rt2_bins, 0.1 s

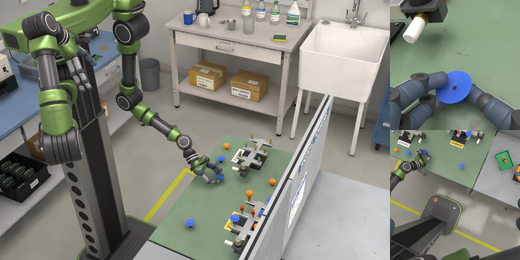R 234 -232 1605, 32 22 -92, 47 -88 -5, 126, tips 0 -75 146, 12 74 147, -12 74 147. L 499 205 873, 77 28 -57, 15 -95 -26, 12, tips 0 17 145, 12 -16 146, -12 -9 147. Base. Camera 1125 -1133 2285, -39 70 -61, 88 47 -3

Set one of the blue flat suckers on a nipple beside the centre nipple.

0 128 128 128 128 128 128 0 128 128 128 128 128 128 128 128 128 129 130 137 130 126 126 255 128 128 128 128 128 128 128 129 128 128 128 128
